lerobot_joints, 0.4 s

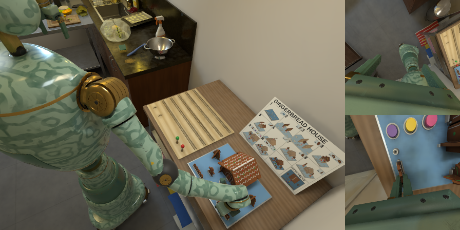R joints -24 38 69 46 64 -90 -98, -30 -729 42, -1 -1 -100, 71 -70 0, 6. L joints 136 51 -110 117 158 -112 99, 347 223 520, 0 0 -100, 0 -100 0, 110. Torso joints 533. Base. Camera -287 -529 942, 62 16 -77, 29 -96 3
{"right_j1.pos": -24.0, "right_j2.pos": 37.9, "right_j3.pos": 68.7, "right_j4.pos": 45.6, "right_j5.pos": 64.3, "right_j6.pos": -90.3, "right_j7.pos": -98.0, "right_grip.pos": 5, "left_j1.pos": 136.3, "left_j2.pos": 50.5, "left_j3.pos": -110.3, "left_j4.pos": 117.0, "left_j5.pos": 158.3, "left_j6.pos": -112.2, "left_j7.pos": 98.6, "left_grip.pos": 100, "t1.pos": 533.0, "forward.pos": 0.0, "left.pos": 0.0, "turn_left.pos": 0.0}

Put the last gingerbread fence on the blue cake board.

{"right_j1.pos": -23.8, "right_j2.pos": 38.1, "right_j3.pos": 68.5, "right_j4.pos": 44.8, "right_j5.pos": 64.1, "right_j6.pos": -89.6, "right_j7.pos": -98.5, "right_grip.pos": 6, "left_j1.pos": 136.3, "left_j2.pos": 50.5, "left_j3.pos": -110.3, "left_j4.pos": 117.0, "left_j5.pos": 158.3, "left_j6.pos": -112.2, "left_j7.pos": 98.6, "left_grip.pos": 100, "t1.pos": 533.0, "forward.pos": 0.0, "left.pos": 0.0, "turn_left.pos": 0.0}
